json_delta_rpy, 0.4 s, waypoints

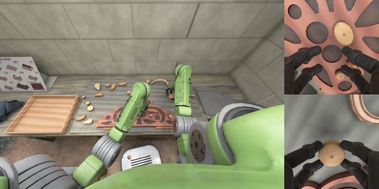R 461 -338 89, 0 0 -100, -93 -38 0, 28, tips 19 -22 146, 18 22 146, -18 23 146, -18 -23 146. L 382 -74 89, 1 0 -100, 70 -72 1, 33, tips 18 24 146, 18 -25 146, -18 -24 147, -18 24 146. Base. Camera 101 -18 726, 55 -12 -83, -21 -98 0

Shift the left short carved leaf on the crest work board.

{"right": {"position": {"x": 0.8, "y": 0.9, "z": -0.4}, "rotation": {"roll": -0.1, "pitch": -0.2, "yaw": 0.0}, "grip": 0.11, "thumb": {"thumb_x": -0.7, "thumb_y": 10.9, "thumb_z": -3.9}, "index": {"index_x": 0.0, "index_y": -14.8, "index_z": -4.8}, "middle": {"middle_x": 0.0, "middle_y": -14.9, "middle_z": -4.9}, "ring": {"ring_x": 0.0, "ring_y": 13.9, "ring_z": -4.0}}, "left": {"position": {"x": 0.2, "y": 0.6, "z": -0.1}, "index": {"index_x": 0.0, "index_y": 0.3, "index_z": -0.1}, "middle": {"middle_x": 0.0, "middle_y": 0.3, "middle_z": -0.8}, "ring": {"ring_x": 0.0, "ring_y": -0.5, "ring_z": 0.2}}, "base": {"forward": 0.9, "left": -31.0, "turn_left": 7.9}}
